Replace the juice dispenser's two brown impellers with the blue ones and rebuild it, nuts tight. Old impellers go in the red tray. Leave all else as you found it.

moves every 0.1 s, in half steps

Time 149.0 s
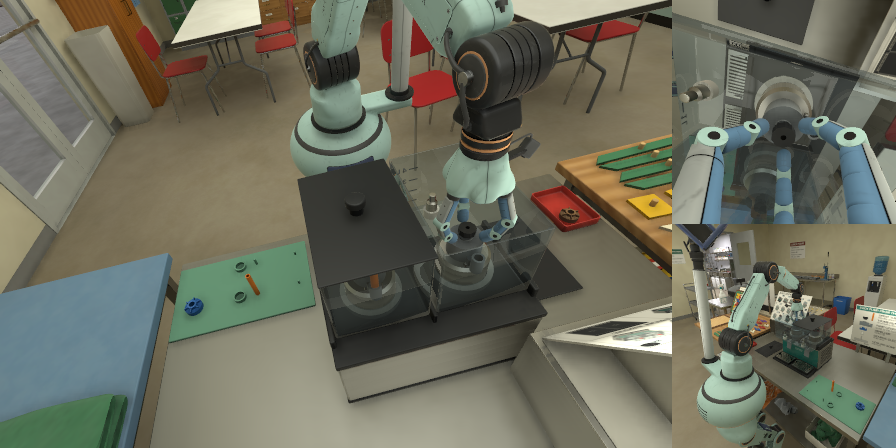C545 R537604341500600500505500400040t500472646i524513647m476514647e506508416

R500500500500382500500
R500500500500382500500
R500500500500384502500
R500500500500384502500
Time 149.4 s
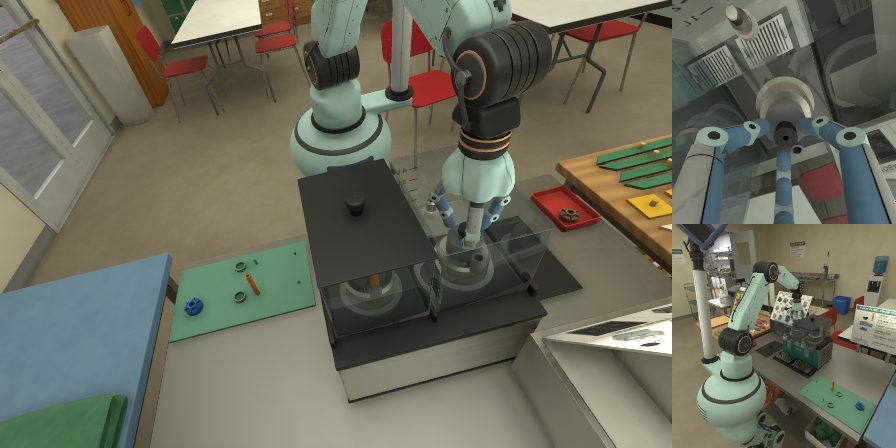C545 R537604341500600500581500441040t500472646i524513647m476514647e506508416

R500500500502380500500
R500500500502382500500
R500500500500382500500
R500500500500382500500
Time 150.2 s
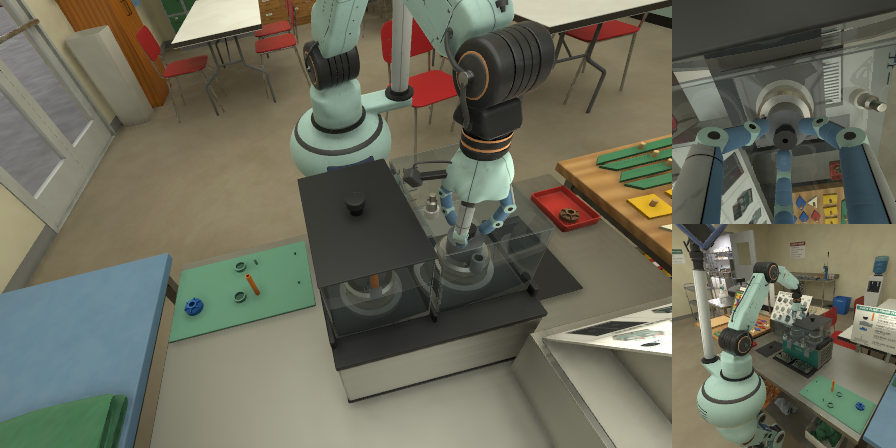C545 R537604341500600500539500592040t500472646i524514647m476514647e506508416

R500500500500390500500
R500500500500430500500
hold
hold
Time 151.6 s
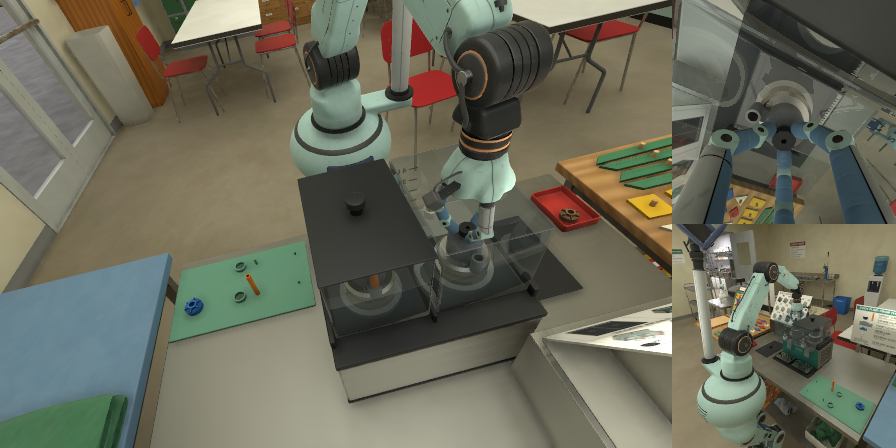C545 R537604341500600500487500599023t500481647i515509647m481511647e506508416

Rt500510496i490494494m515491494
R500500500500526500500t500510496i489494494
R500500500500574500500m514491494
R500500500500606500500i488494494
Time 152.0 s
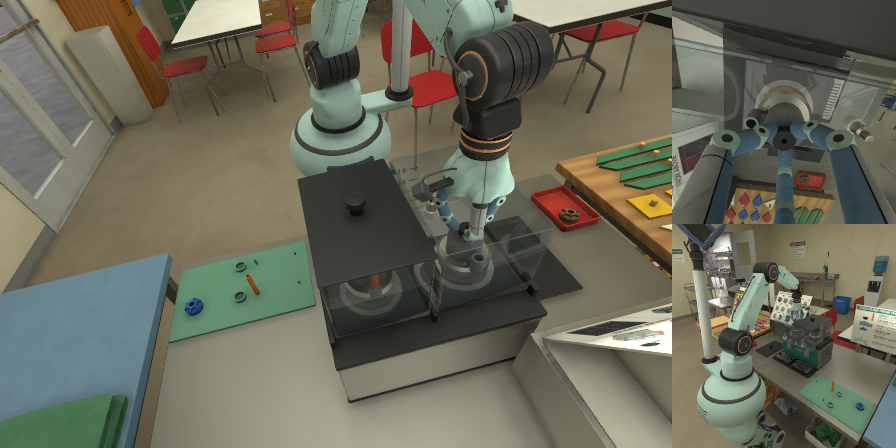C545 R537604342500600500523500597021t500483647i516508646m483511647e506508416

R500500498500616500500t500510495i486494493m514489493
R500500498500618500500t500512495i484494492m515488492
R500500498498618500500t500513494i482493491m517487491
R500500498498620500500m516487490
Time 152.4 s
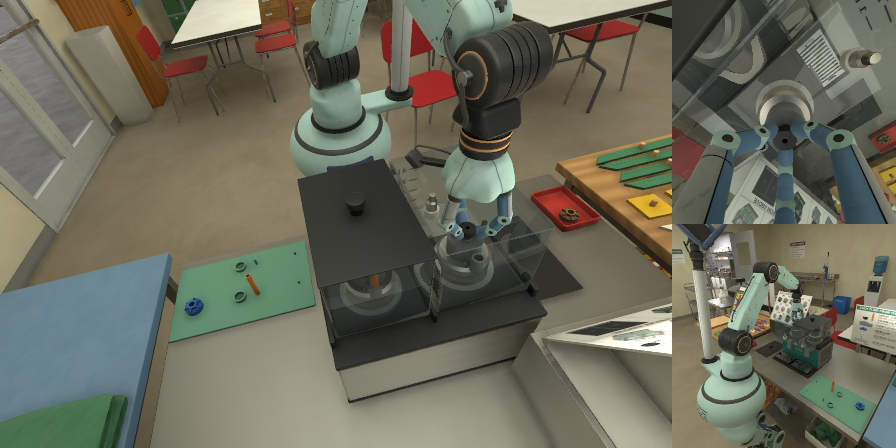C545 R537604342499600500585500553020t500484646i516508646m484512647e506508416

R501500496500620500500t500512494m516486490
R501500496500618498500
R499500496498616500500
R499500496498618500500i481495490m514486491
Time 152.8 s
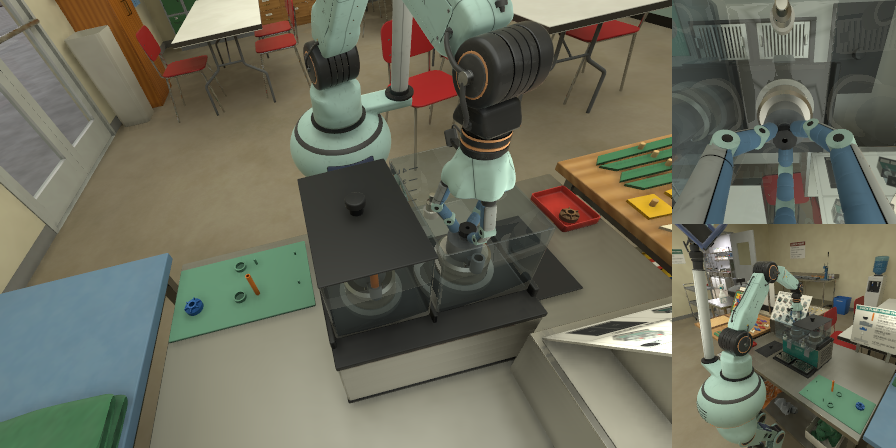C545 R537604342499600500590501456020t500483646i517507647m484511646e506508416

R499500494498618500500
R497500494500618500500
R497500494500620498500
R497500494498618500500i480496491
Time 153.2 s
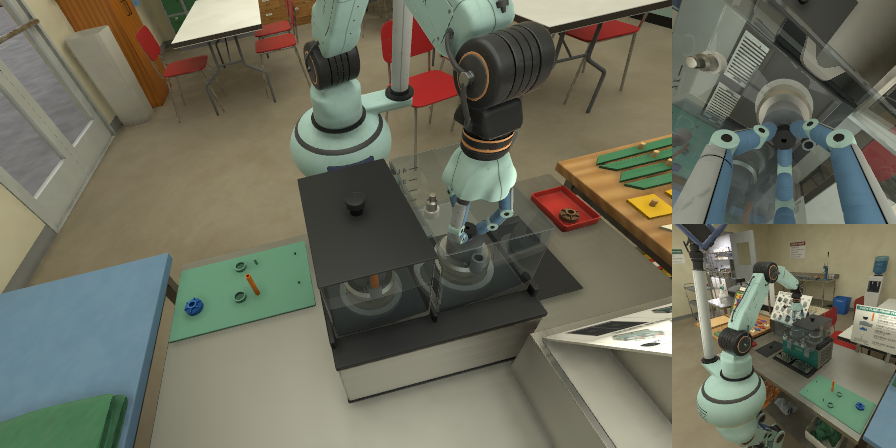C545 R537604342500600500521500402021t500482647i516507646m484510646e506508416

R495500495498616500500
R495500495498616500500
R493500497500618500500
R493500497500618500500
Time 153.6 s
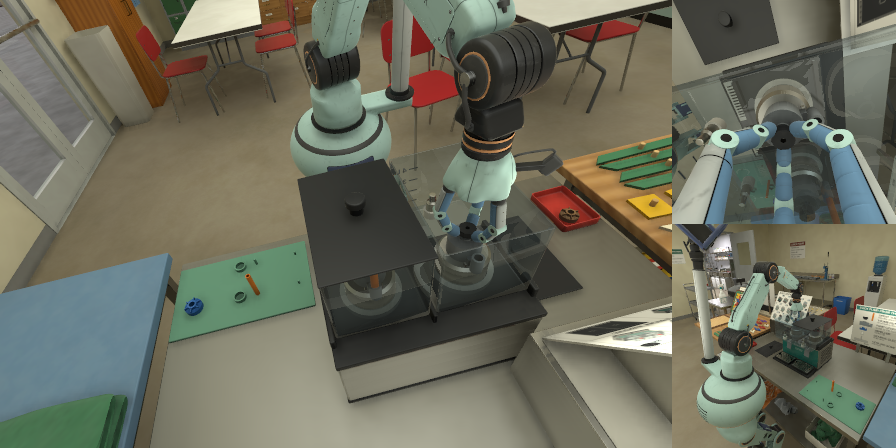C545 R538604342500600501437500422020t500482647i516507646m483509646e506508416

R493500497498618500500
R494500499498618500500i481498491m514488492
R496500501500618500500
R496500501500618500500
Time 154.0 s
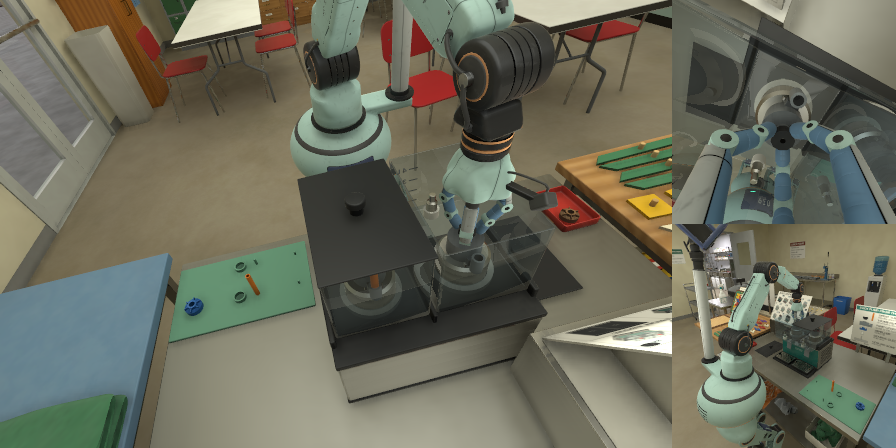C545 R537604341500600500400500500021t500482647i514508646m482508647e506508416

R496500501500618500500i483496491m516489491
R496500501500618500500
R498500502500620502500
R498500502498594502500
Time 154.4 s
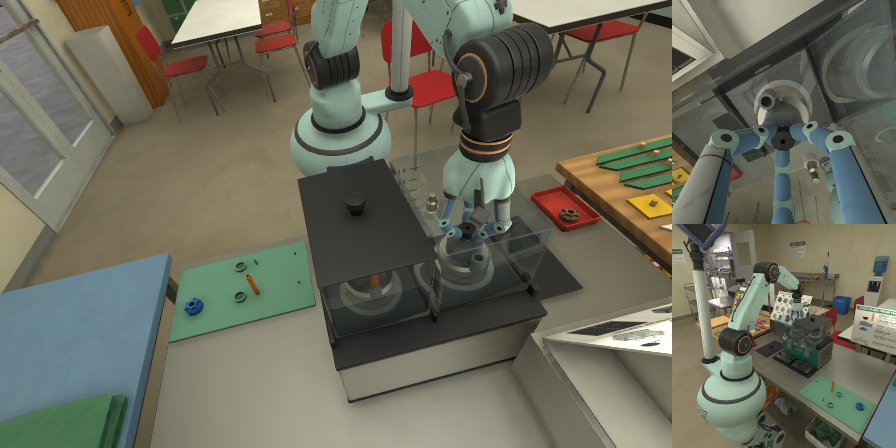C545 R537604341500600500436500577021t500482647i513509646m481509647e506509416

R500500500498542500500t500514493i485495492m518490491
R500500500500510500500
hold
R500500500500500500500
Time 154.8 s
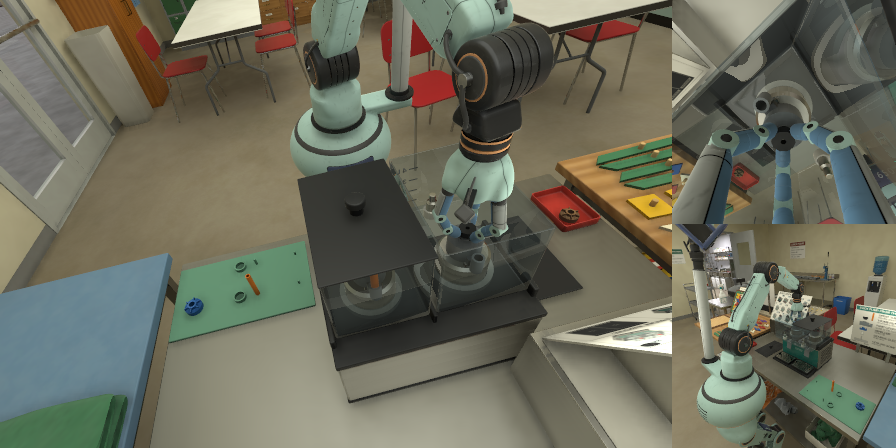C545 R537605341500600500444500583020t500483646i514509646m481509647e506508416

R500500502500498500500t500507497i492497496m509494496
R500500502500494500500t500499500i499500500m500499500
R500500500500468500500t500498500i502501500m498501500
R500500500500428500500t500496500i503502500m497502500
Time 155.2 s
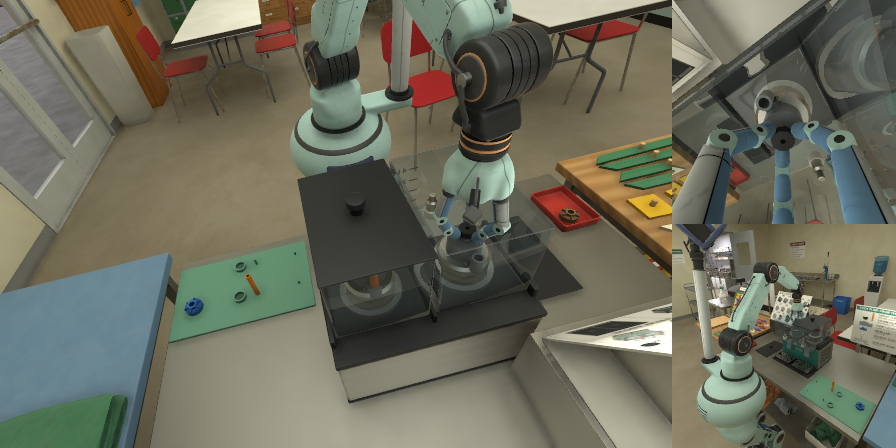C545 R537604341500600500430500571025t500480647i515510646m479510647e506508416

R500500500500400500500t500494500i506503500m496504500
R500500502500386500500t500494500i506503500m497504499
R500500500500382500500t500497500m500502499
R500500500500382500500
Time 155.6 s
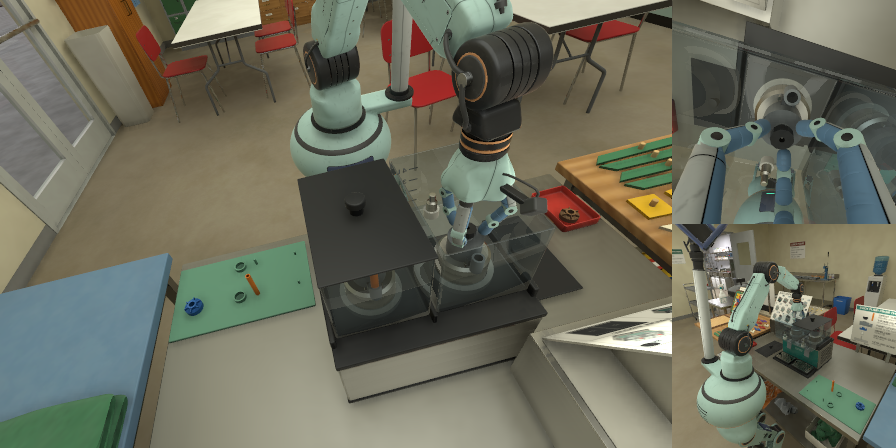C545 R537604341500600500400500494036t500474647i521513646m477513647e506508416

R500500500500382500500m501499500
R500500500500382500500
R500500500500384500500
R500500500500382500500
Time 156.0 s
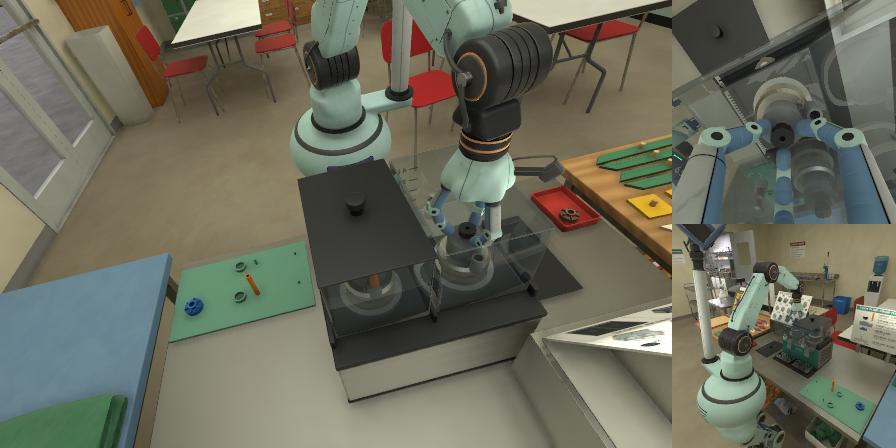C545 R537604341500600500443500418035t500474647i522513646m477513647e506508416

R500500500500380500500
R500500500500384502500
R500500500500382502500
R500500500502380500500
